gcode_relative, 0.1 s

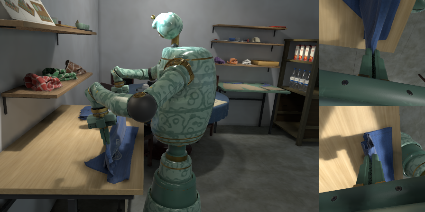R 337 -339 978, -17 1 -99, -99 -1 17, 3. L 343 285 977, -18 -1 -98, -98 -1 18, 3. Base. Camera 186 1241 1397, -6 -96 -26, -100 5 5

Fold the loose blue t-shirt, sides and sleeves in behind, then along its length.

T1 G91 G1 X8.0 Y-0.1 Z-7.8 A-0.1 B0.3 C0.0 S0.8
T2 G91 G1 X7.8 Y-0.6 Z-8.1 A0.3 B0.4 C0.0 S1.3
